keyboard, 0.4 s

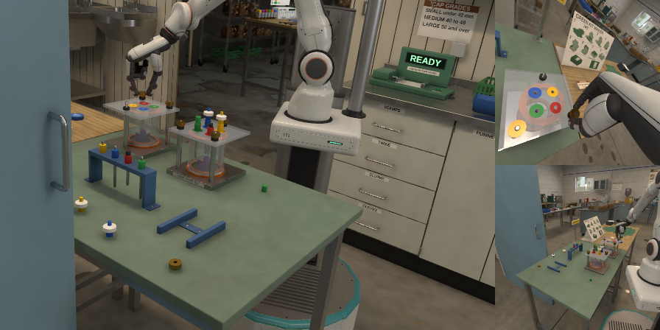R -316 436 1675, 0 100 1, -97 0 -23, 10, tips 20 44 177, 23 88 179, 9 63 99, -14 59 88, -31 57 80. Base. Camera 611, 4 37 93, 99 -11 0

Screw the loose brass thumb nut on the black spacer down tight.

> z6 thumb -6 -14 1 index 0 13 2
